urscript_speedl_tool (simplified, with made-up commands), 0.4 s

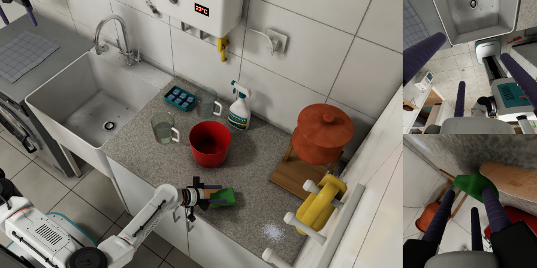R 76 1282 613, 83 50 26, -49 86 -9, 57. L -705 841 1179, 0 100 0, 82 0 -58, 116. Camera 1344, 0 81 59, 100 0 0

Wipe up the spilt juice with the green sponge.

right: speedl(in_tool([0.002, 0.021, 0.008, 0.00, 0.00, 0.00]), a=5)
right: rq_move(132)
left: speedl(in_tool([0.000, 0.000, 0.000, 0.00, 0.00, 0.00]), a=5)
left: rq_move(0)
